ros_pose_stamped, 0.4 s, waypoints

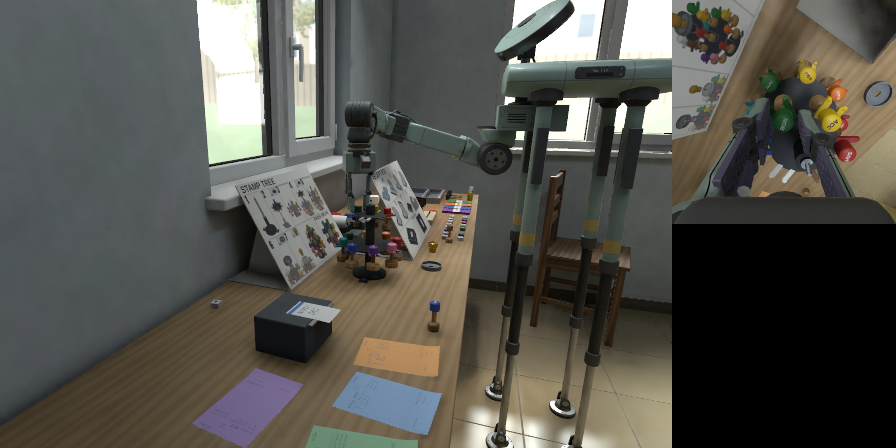R 583 452 195, 0 0 -100, -87 -49 0, 30. Base. Camera 272 1553 436, 31 -92 -25, -95 -32 0
pose: {position: {x: 0.5826, y: 0.4519, z: 0.1947}, orientation: {x: -0.862, y: 0.506, z: 0.001, w: 0.000}}
gripper: {position: 0.0298}
base: {forward: 0.0000, left: 0.0000, turn_left: 0.000}

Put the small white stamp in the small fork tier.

pose: {position: {x: 0.5841, y: 0.4479, z: 0.2251}, orientation: {x: -0.862, y: 0.506, z: 0.002, w: 0.000}}
base: {forward: 0.0000, left: 0.0001, turn_left: 0.000}
